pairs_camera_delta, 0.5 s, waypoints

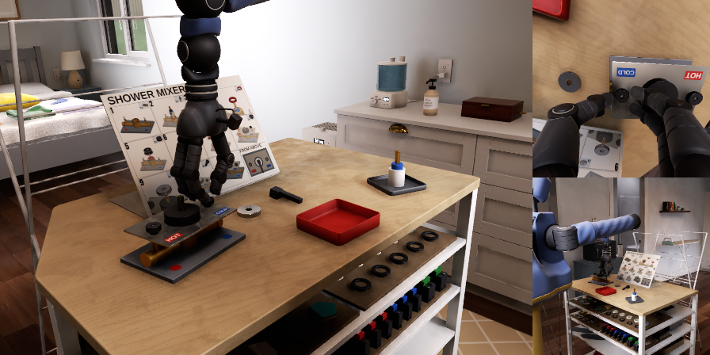R -117 22 904, 1 95 32, -58 26 -77, 25, tips 0 -24 176, 15 23 178, -15 23 178. Camera 420, -4 -94 -33

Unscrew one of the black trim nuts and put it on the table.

position x=+1 y=+0 z=-1 rotation rx=+1.4 ry=+53.4 rz=+18.7 grip=+1 thumb thumb_x=+0 thumb_y=+0 thumb_z=+0 index index_x=+0 index_y=+0 index_z=+0 middle middle_x=+0 middle_y=+0 middle_z=+0
